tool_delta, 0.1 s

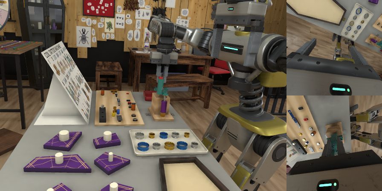R 96 233 980, 0 100 0, 98 0 17, 17. L 217 64 565, 0 100 0, -35 0 94, 110. Base. Camera 383, 2 30 95, 100 -7 0

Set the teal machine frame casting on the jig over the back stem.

R500500505500500500484 L500500500 B500500500
